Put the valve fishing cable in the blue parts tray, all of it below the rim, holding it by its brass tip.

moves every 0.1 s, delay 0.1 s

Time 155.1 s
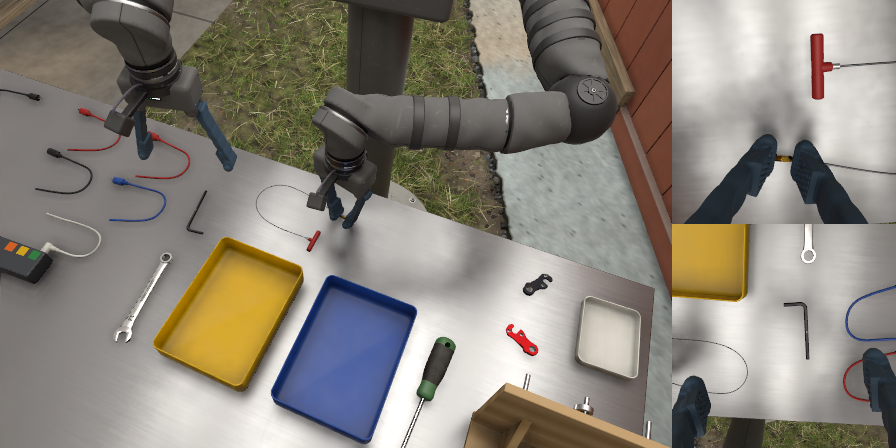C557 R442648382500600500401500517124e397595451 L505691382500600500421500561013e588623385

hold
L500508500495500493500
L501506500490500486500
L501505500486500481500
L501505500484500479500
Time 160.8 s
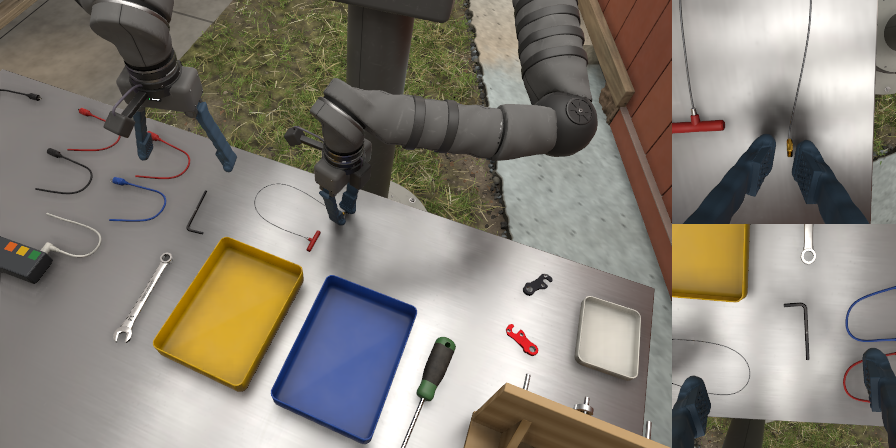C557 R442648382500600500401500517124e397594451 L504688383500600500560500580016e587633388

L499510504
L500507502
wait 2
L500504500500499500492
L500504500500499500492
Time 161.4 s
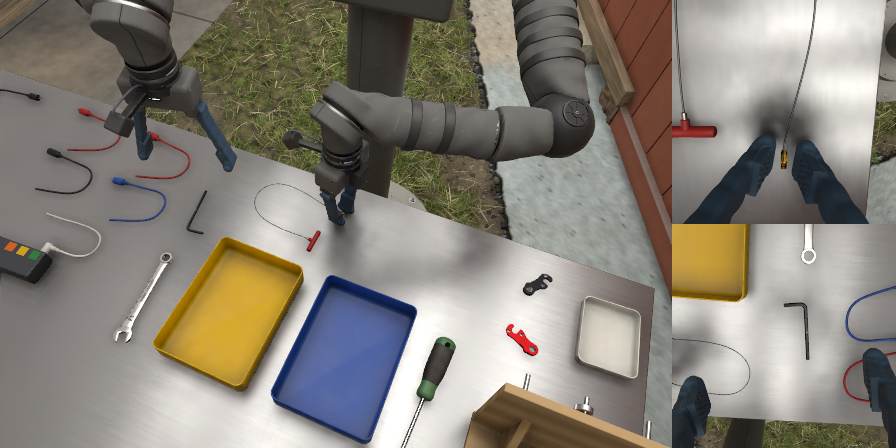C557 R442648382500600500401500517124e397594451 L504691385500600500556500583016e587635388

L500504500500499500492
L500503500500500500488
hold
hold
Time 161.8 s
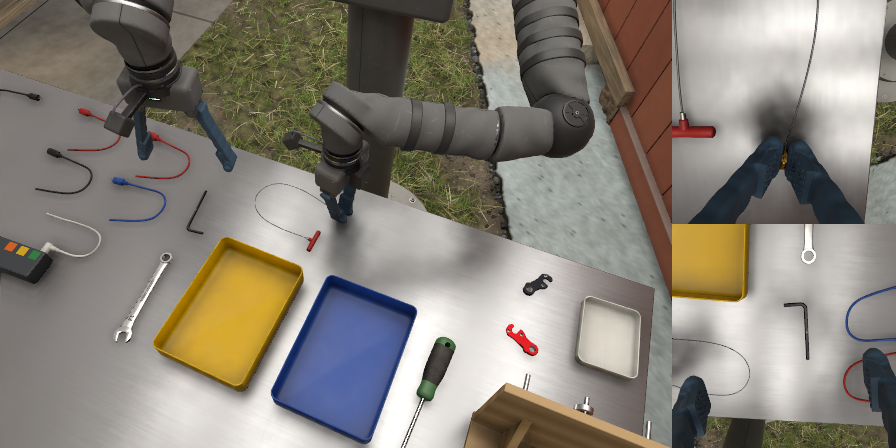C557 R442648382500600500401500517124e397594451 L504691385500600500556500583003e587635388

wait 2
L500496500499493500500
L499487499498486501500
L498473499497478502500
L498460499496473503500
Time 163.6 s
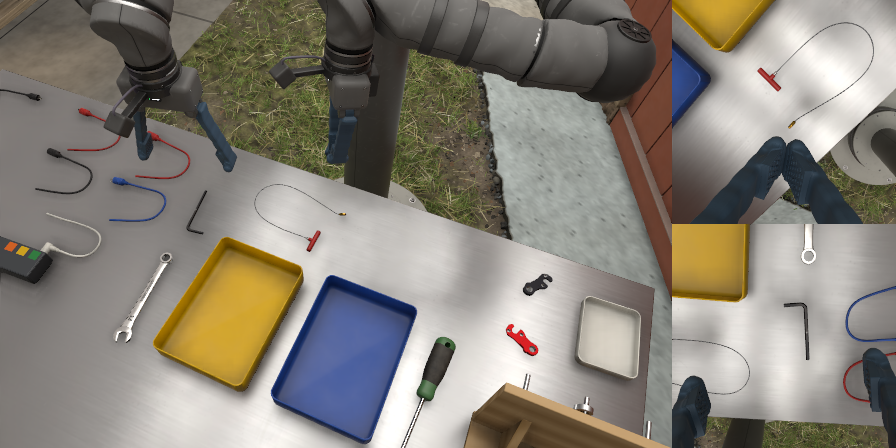C557 R442648382500600500401500517124e397594451 L502649384492599486481512597000e588599382

L500500500
L500501500500501500518
L501512500501509498500
L502526500502520496500
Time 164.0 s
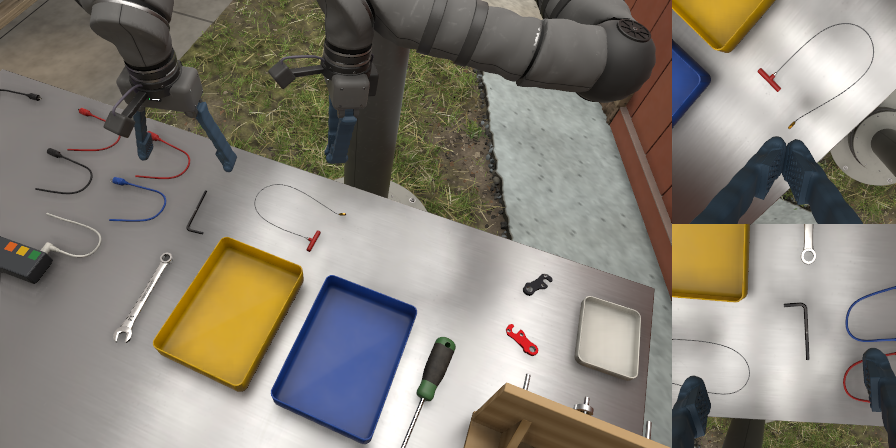C557 R442648382500600500401500517124e397594451 L501649384492599486482513598000e588599382

L503545500503530494500
L504560499504536493500e498557506
L505570499505539493500e498565510
L506573500505540493500e498567514
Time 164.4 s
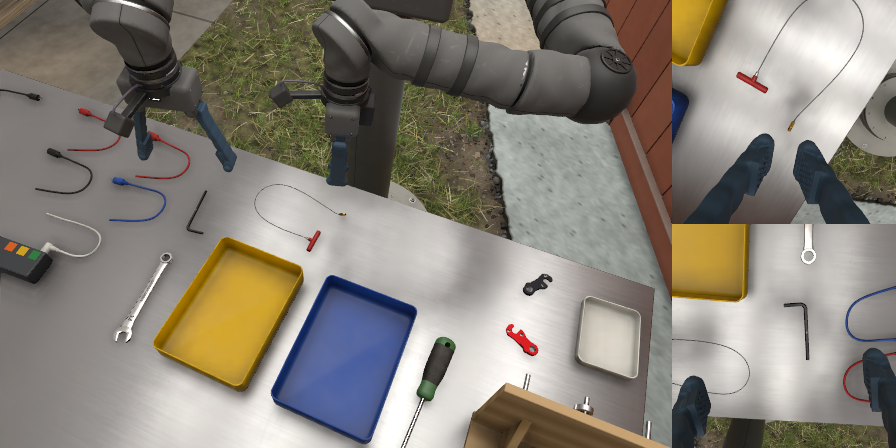C557 R442648382500600500401500517124e397594451 L502666384495600493519508598018e588615383

L506567500505539494500
L505556500505536495500
L503537500504527497500
hold
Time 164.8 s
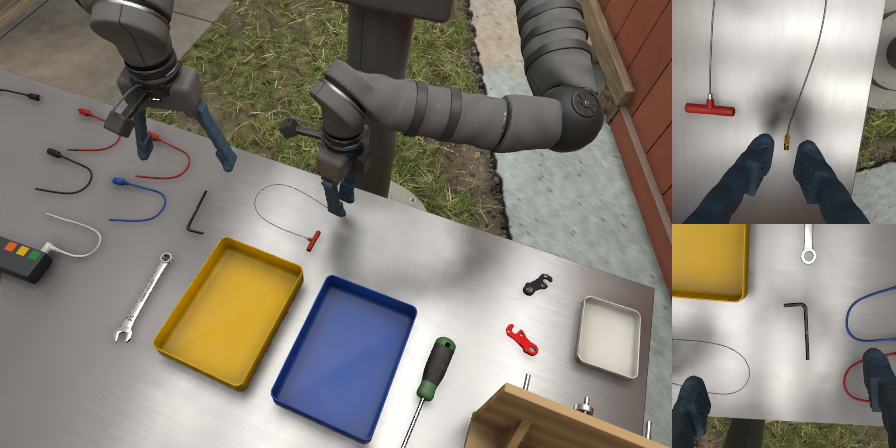C557 R442648382500600500401500517124e397594451 L504683384499600499552501585018e587629386

L501508500
hold
hold
hold
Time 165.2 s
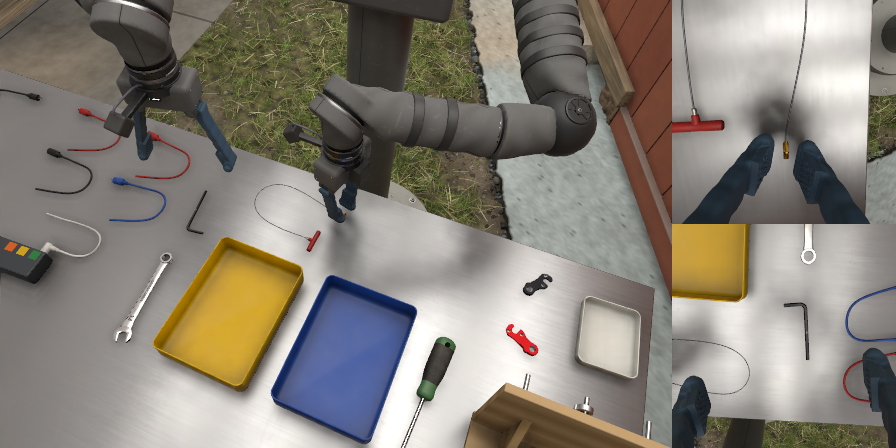C557 R442648382500600500401500517124e397594451 L504687384500600500560500580018e587633388

L501506501500493500497
L502512501500487500500
L502515501500487500500
L501513500
hold
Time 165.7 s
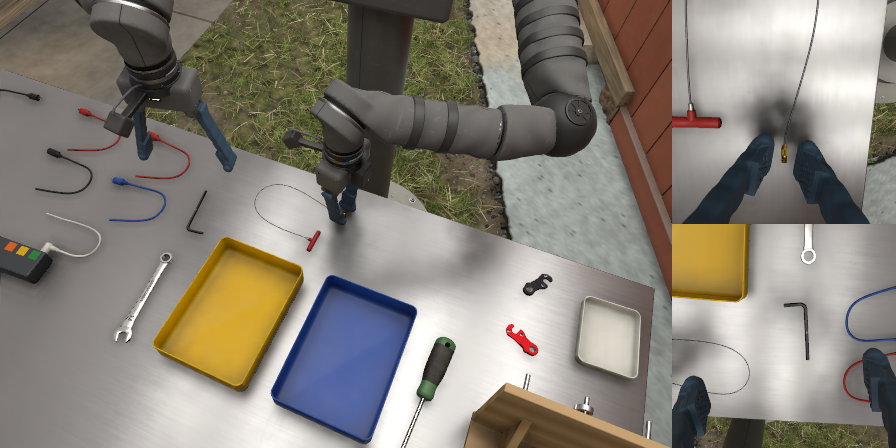C557 R442648382500600500401500517124e397594451 L505689384500600500552500585015e587634388

hold
hold
L500502500500500500493
L500502500500500500493
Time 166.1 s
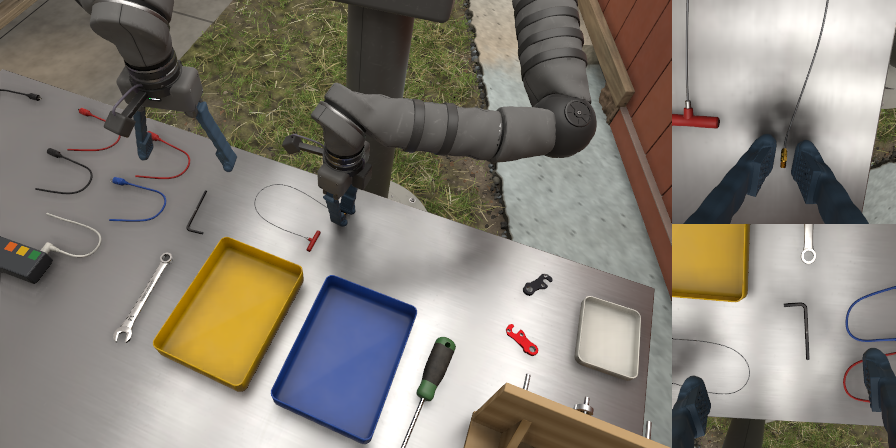C557 R442648382500600500401500517124e397594451 L505691384500600500549500587015e588635389

L500501500500500500495
hold
hold
hold
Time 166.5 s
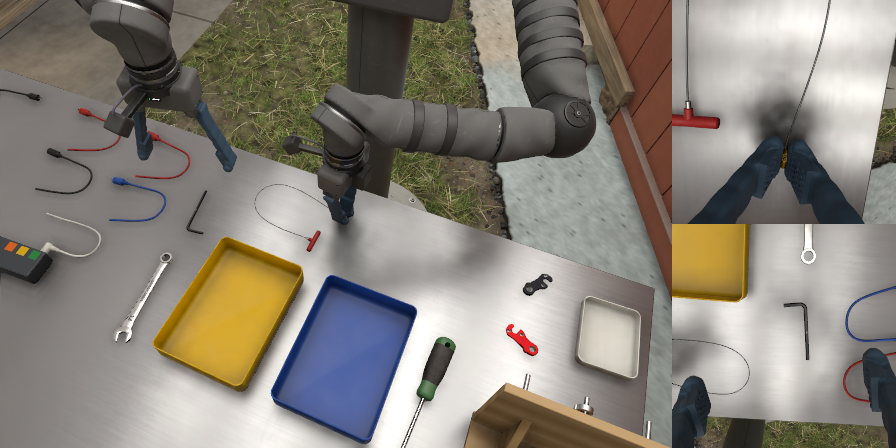C557 R442648382500600500401500517124e397594451 L505691384500600500549500587003e588635389

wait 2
L500494500499494500500
L499486500498487501500
L498472500497479502500e502480493
L497460500496474503500
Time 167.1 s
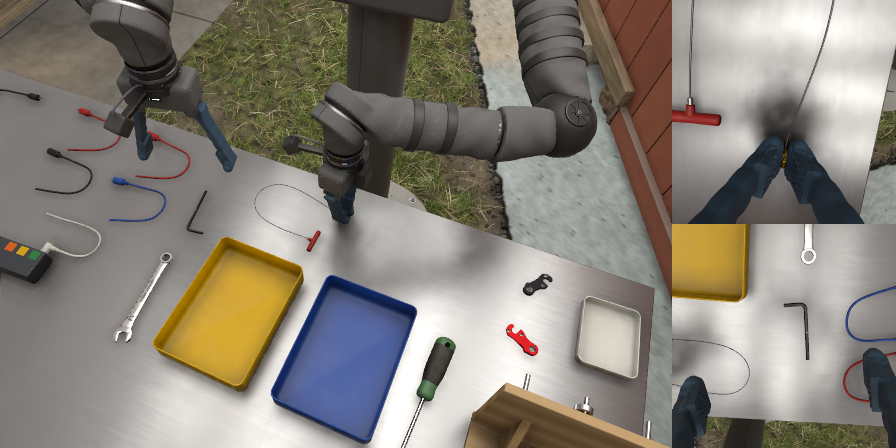C557 R442648382500600500401500517124e397594451 L505690384500600499545501589003e588634388

L496448500496471504500
L495439500496469505500
L495432500496468506500e500443487
L495428500496468506500e499439490
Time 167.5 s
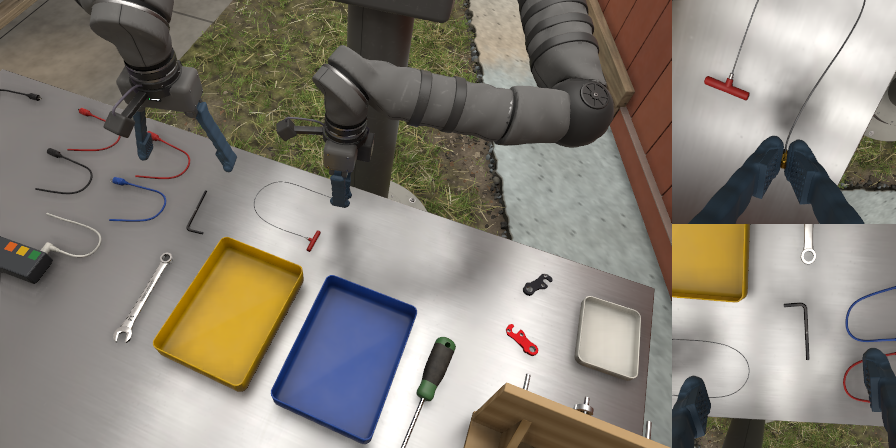C557 R442648382500600500401500517124e397594451 L503675384496600494517507598003e588622385

L494426501496469507500e499437493
L494425501496469507500e499435496
L494425500496469508500e500434500
L495425500496469509500e500434504
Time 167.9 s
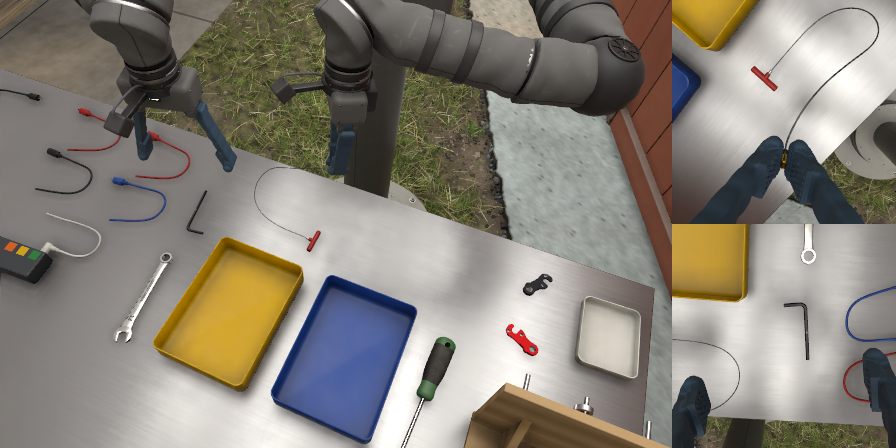C557 R442648382500600500401500517124e397594451 L502653384492599487482512598003e588603382

L495425500497469510500e502435507
L496425500497469510500e503436511
L497426497498469511500e504439514
L499428494498469511500e506443516
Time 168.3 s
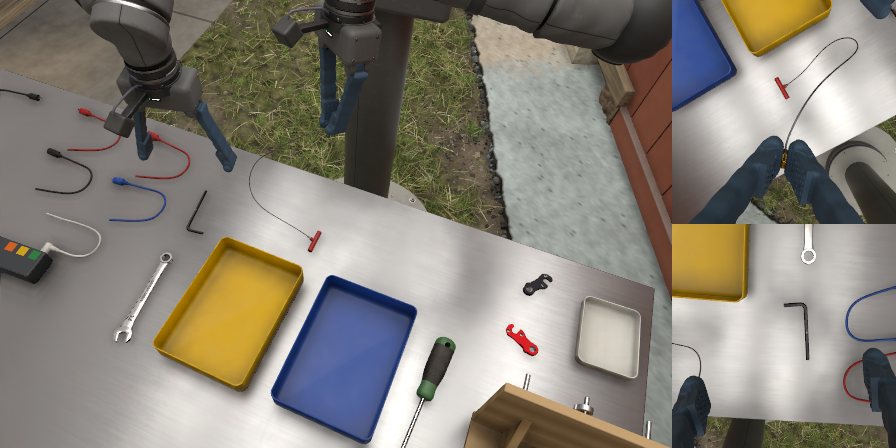C557 R442648382500600500401500517124e397594451 L500629384488597479449512585003e589582383

L501432489498470512500e509450517
L504438484499470512500e511457517
L506446479500470512500e512466516
L508454474501470512500
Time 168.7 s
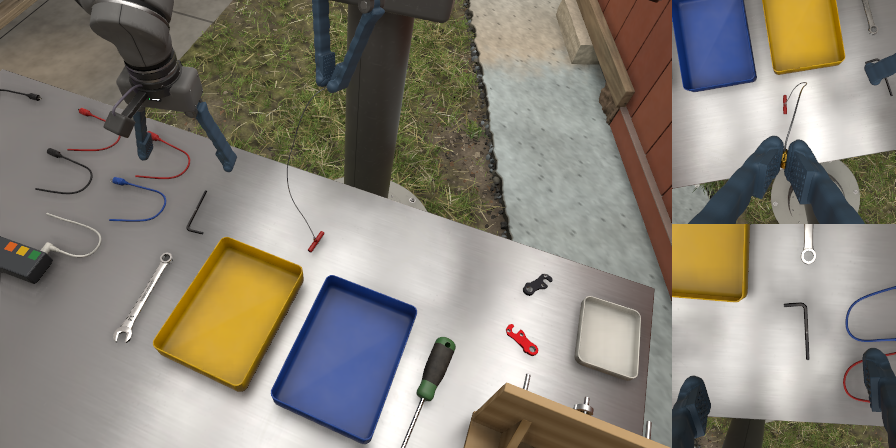C557 R442648382500600500401500517124e397594451 L500607381484595473423505564003e591566389

L509464468501470512500
L511473462501471512500
L513483456502471512500
L515491452503471512500
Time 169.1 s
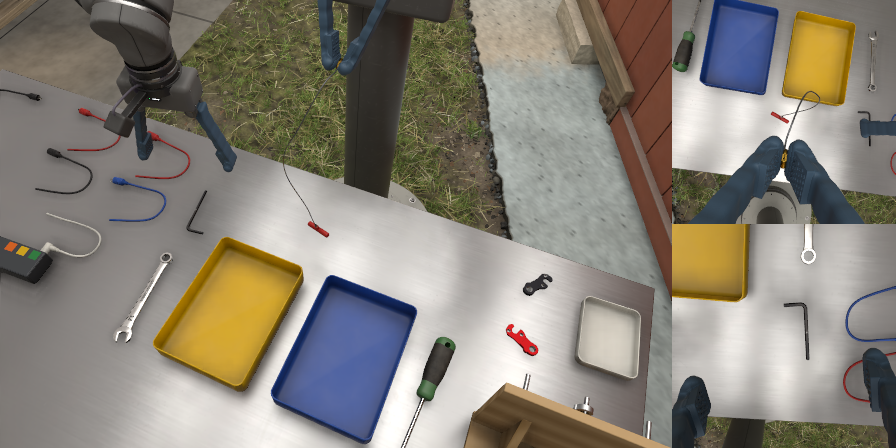C557 R442648382500600500401500517124e397594451 L503595372482593468407494535003e594559392

L516497449504471511500
L516499448504471511500
L516500451505471511500
L514500455504471512500
